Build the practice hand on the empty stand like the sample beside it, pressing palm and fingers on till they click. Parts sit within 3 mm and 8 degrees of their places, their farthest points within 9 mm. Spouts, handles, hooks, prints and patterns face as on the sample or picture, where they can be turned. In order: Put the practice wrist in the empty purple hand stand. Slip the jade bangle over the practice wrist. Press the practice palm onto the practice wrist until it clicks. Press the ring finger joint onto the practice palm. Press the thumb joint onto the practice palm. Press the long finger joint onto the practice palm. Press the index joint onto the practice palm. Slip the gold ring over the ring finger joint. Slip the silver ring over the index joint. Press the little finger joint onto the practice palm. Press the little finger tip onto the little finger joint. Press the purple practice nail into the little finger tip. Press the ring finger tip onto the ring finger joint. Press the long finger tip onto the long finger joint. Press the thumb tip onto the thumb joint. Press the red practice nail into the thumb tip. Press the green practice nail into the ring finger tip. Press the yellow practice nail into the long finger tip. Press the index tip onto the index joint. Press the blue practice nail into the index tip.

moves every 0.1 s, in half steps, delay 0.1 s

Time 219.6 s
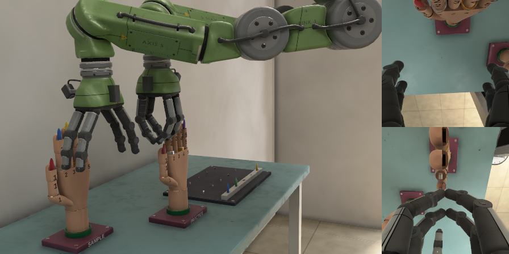C509 R484539469500600500591500458000t519491646i518508646m482508646r482492646e555483503 L457543440501600500553499585126t518574647i518426647m482426647r482574647e534488446

R601510526495502504500
R593532547494502502500r500499500
R578546565494502502500m500501500
R560556579494502500500
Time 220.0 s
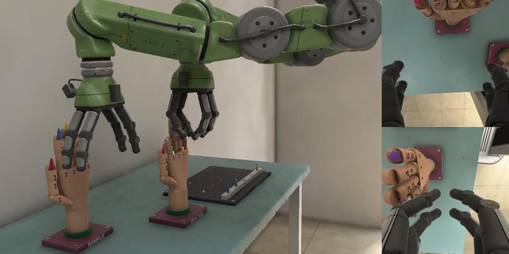C509 R503540474496600495590501457014t519485646i518515646m482514647r482485647e572495510 L458542440501600500553499585126t518574647i518426647m482426647r482574647e534488446

R549560585494500500500
R541560587494500502500
R540560590494502502500
R538560591494502502500
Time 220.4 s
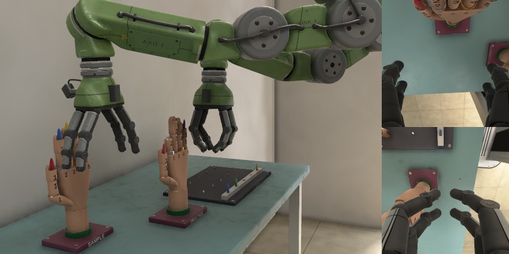C509 R513552491495599490590500456014t519485646i518515646m482515647r482485647e588507522 L457543440501600500553499585126t518574647i518426647m482426647r482574647e534488446

R538558591495502504500
R538558589495502504500
R538558589495502504500
R536554583494500502500
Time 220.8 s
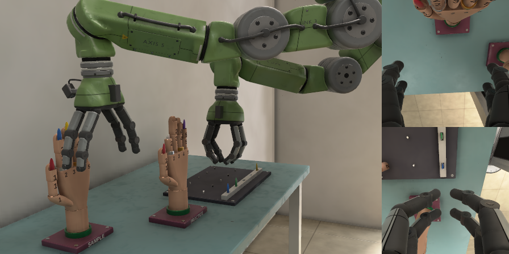C509 R521564509492599485589500455014t519485646i518515646m482515647r482485647e601513530 L458543440501600500553500585126t518574647i518426647m482426647r482574647e534488446

R533546574497500503500
R526532553497502503500
R519522532
R509508516
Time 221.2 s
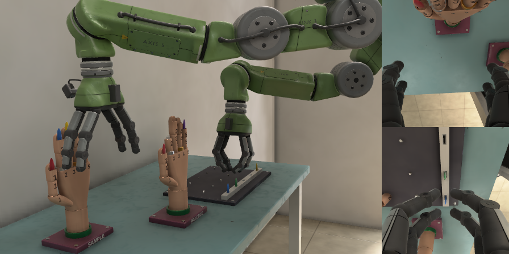C509 R527574524491598481589500454014t519485646i518515646m482515647r482485647e610516532 L458543440501600500553500585126t518574647i518426647m482426647r482574647e534488446

hold
hold
hold
R502506499
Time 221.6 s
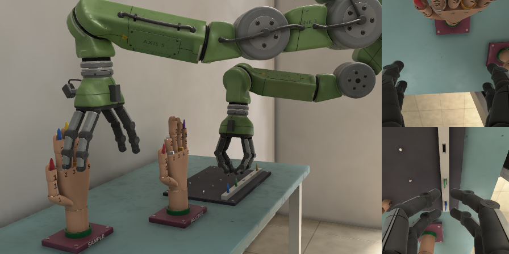C509 R528575526490598481589500454014t519485646i518515646m482515647r482485647e611517532 L458543440501600500553500585126t518574647i518426647m482426647r482574647e534488446

R502516499
R502524499
R503528501
R504524501
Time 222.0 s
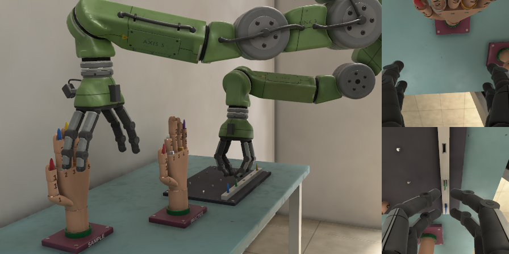C509 R528578526491598482589500454014t519485646i518515646m482515647r482485647e611517532 L458543440501600500553500585126t518574647i518426647m482426647r482574647e534488446

R504516501
hold
hold
hold
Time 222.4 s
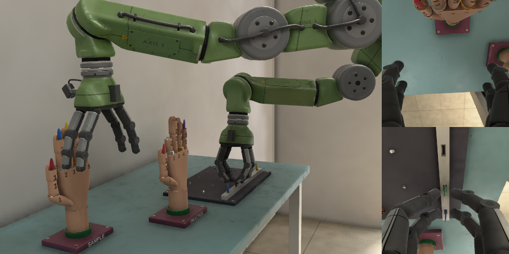C509 R528582526491598482589500454014t519485646i518515646m482515647r482485647e611518532 L458543440501600500553500585126t518574647i518426647m482426647r482574647e534488446

R502500499t500504500i500496500m500495500r500505500
hold
Rt500504500i500496500m500495500r500505500
Rt500504500i500496500m500495500r500506500
Rt500504500i500496500m500495500r500505500
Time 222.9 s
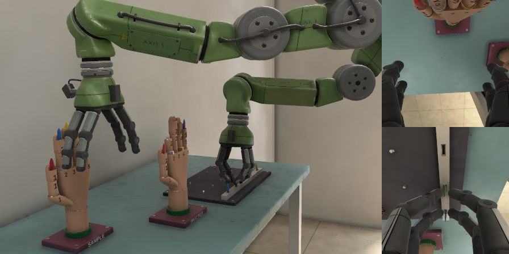C509 R528582526490598482589500454007t519489646i518512646m482511647r482489647e611518532 L458543440501600500553500585126t518574647i518426647m482426647r482574647e534488446

Rt500504500i500496500m500495500r500506500
Rt500504500i500495500m500496500
Rt500501500i500499500m500498499r500503499
Rt500504498i500494497m500493496r500507496
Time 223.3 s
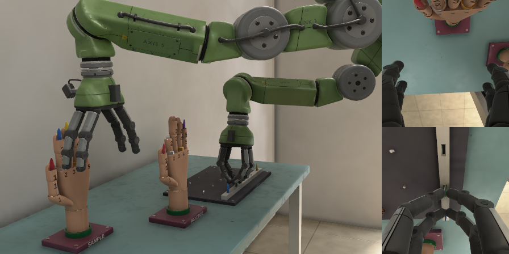C509 R528582526490598482589500454000t519493647i518509647m482507647r482494648e611518532 L458543440501600500553500585126t518574647i518426647m482426647r482574647e534488446

Rt500507496i500489494m500488494r500512493
Rt500509495i500487493m500486493r500514493
hold
R503494501i500488495
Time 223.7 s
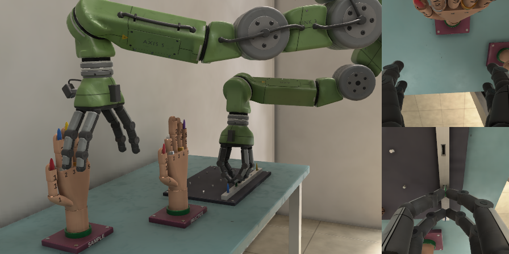C509 R528582526490598482589500454000t519494646i518508646m482506646r482495646e611518532 L458543440501600500553500585126t518574647i518426647m482426647r482574647e534488446

R503486501
R502476499
R502468499
R496456489
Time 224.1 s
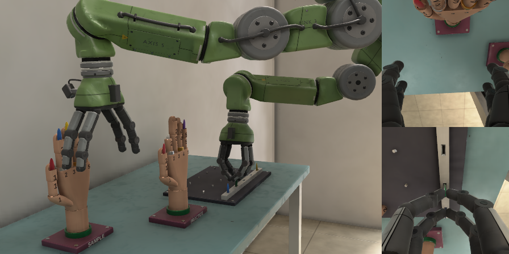C509 R528580526490598482589500454000t519494646i518508646m482506646r482495646e611518532 L458543440501600500553500585126t518574647i518426647m482426647r482574647e534488446

R489442474
R479428456
R473422444
R468422435
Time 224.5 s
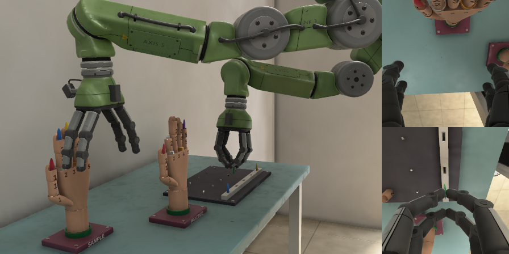C509 R526568521490598482589500454000t519494646i518508646m482506646r482495646e609515532 L458543440501600500553500585126t518574647i518426647m482426647r482574647e534488446

R467422431
R467422431
R465424432
R461424433
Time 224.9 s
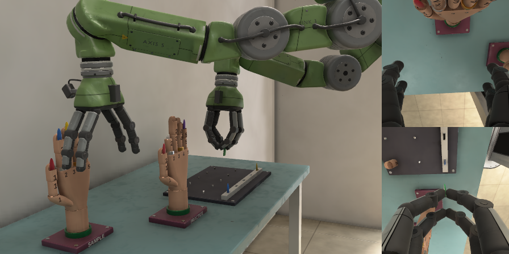C509 R518552507490598482589500454000t519494646i518508646m482506646r482495646e598510529 L458543440501600500553500585126t518574647i518426647m482426647r482574647e534488446

R457424434
R450426438
R443430443
R438440453
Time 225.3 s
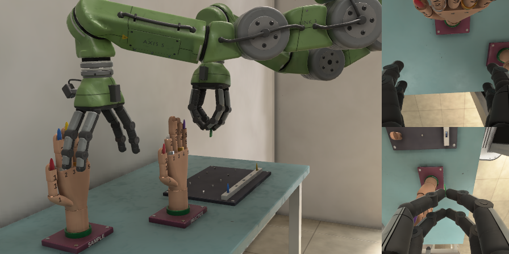C509 R509537493491598482589500454000t519494646i518508646m482506646r482495646e584502523 L458543440501600500553500585126t518574647i518426647m482426647r482574647e534488446

R438454466
R448470481
R464482493
R481492500
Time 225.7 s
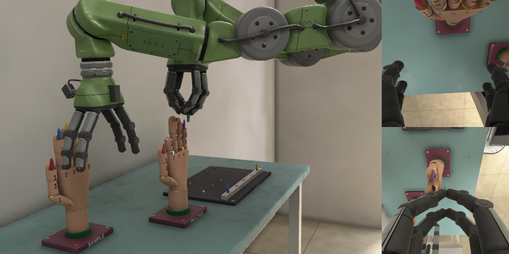C509 R495527485491598482589500454000t519494646i518508646m482506646r482495646e570493518 L458543440501600500553500585126t518574647i518426647m482426647r482574647e534488446

hold
hold
hold
hold
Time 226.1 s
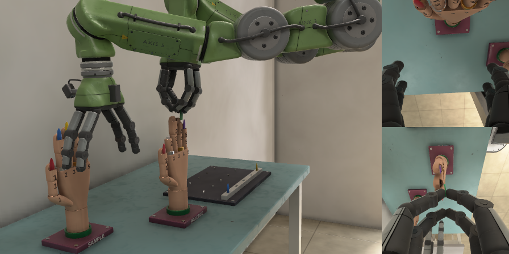C509 R493526485491598482589500454000t519494646i518508646m482506646r482495646e568492517 L458543440501600500553500585126t518574647i518426647m482426647r482574647e534488446

R496500506498492492500
R489502512496486487500
R491502511494488489500
R500506506
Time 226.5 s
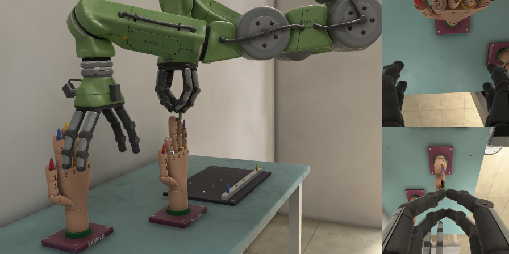C509 R491526486496598480591495459000t519494646i518508646m482506646r482495646e564489518 L458543440501600500553500585126t518574647i518426647m482426647r482574647e534488446

R505506503
R506508500
R504508499
R502508499
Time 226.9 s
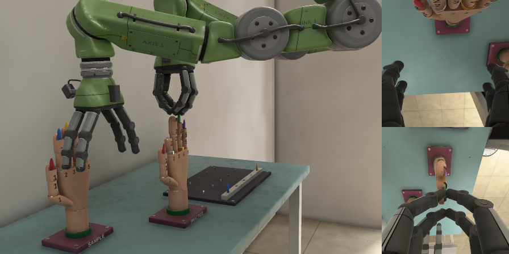C509 R491528487499598478592493461000t519494646i518508646m482506646r482495646e564490518 L458543440501600500553500585126t518574647i518426647m482426647r482574647e534488446

hold
hold
hold
hold
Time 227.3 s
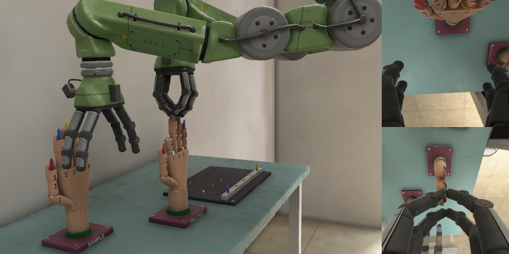C509 R491528486499598478592493461000t519494645i518508646m482506646r482495646e563490518 L458543440501600500553500585126t518574647i518426647m482426647r482574647e534488446

R503498501
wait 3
Rt500506498i500489495m500488495r500511495
Rt500502499i500495498m500495498r500505498
Rt500499500i500501500m500501500r500499500
